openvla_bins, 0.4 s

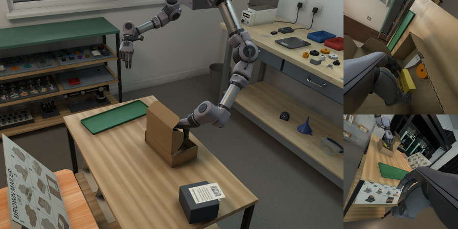R -249 -290 1944, -4 95 32, 1 32 -95, 47, tips 15 16 125, 23 78 126, 5 78 126, -11 40 66, -27 38 59. L 8 122 1456, -34 91 25, 77 42 -48, 53, tips 15 -12 124, 24 -82 125, 5 -78 125, -12 -43 55, -28 -40 51. Base. Camera 1742, 4 -84 -54

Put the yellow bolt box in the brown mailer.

128 128 128 128 128 128 125 128 128 128 128 128 128 128 128 128 128 128 128 128 128 128 127 152 144 128 128 128 102 128 128 128 128 128 128 128 128 128 128 128 128 128 128 128 128 128 128
